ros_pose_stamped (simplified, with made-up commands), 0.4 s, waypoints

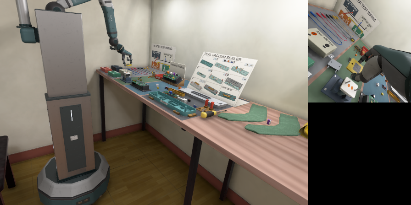R 116 -535 144, 0 -14 -99, 9 -99 14, 25, tips 15 19 124, 15 72 125, 6 44 63. Base. Camera -1398 151 428, 78 -51 -36, -53 -85 6
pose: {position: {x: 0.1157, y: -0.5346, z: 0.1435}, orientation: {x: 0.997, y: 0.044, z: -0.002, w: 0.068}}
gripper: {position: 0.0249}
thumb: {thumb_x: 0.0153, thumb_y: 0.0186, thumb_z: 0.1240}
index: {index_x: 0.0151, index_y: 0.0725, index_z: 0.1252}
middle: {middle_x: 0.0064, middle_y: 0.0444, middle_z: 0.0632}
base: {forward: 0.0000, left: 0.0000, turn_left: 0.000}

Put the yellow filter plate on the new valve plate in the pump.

pose: {position: {x: 0.0812, y: -0.5098, z: 0.1324}, orientation: {x: 1.000, y: 0.019, z: -0.010, w: 0.005}}
gripper: {position: 0.0100}
thumb: {thumb_x: 0.0161, thumb_y: 0.0291, thumb_z: 0.1223}
index: {index_x: 0.0163, index_y: 0.0617, index_z: 0.1233}
middle: {middle_x: 0.0064, middle_y: 0.0447, middle_z: 0.0631}
base: {forward: 0.0002, left: 0.0000, turn_left: 0.001}
